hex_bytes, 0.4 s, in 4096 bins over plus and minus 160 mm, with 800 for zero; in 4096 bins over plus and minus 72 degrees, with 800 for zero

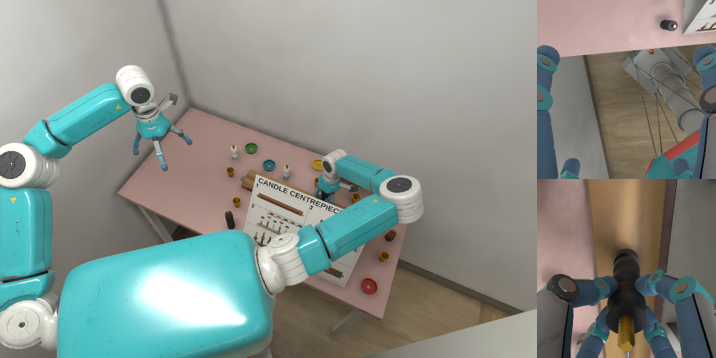R 215 1048 603, -1 100 0, -95 -1 -32, 24, tips 0 -19 122, 19 0 123, 0 18 122, -18 0 122. L -295 692 553, 0 100 0, 97 0 24, 126, tips 0 73 123, 73 0 123, 0 -73 123, -73 0 123. Base. Camera 1177, 0 84 54, 100 0 0

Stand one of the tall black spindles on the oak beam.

804803859808800801EE7800800800800800800800800800800800800800800800800800800000800800800800800800800800800800800800800800800
